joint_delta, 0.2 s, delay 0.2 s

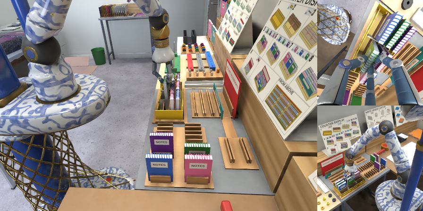R joints 8 33 37 115 -33 39 52, 458 158 125, 6 0 -100, 100 -3 6, 19, tips 0 -16 149, 16 10 148, -15 10 147. Torso joints 575. Base. Camera 498 -624 507, -9 83 -55, 100 6 -6

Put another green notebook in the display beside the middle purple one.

R472531466504469463527485t500515493i495490496m505489496
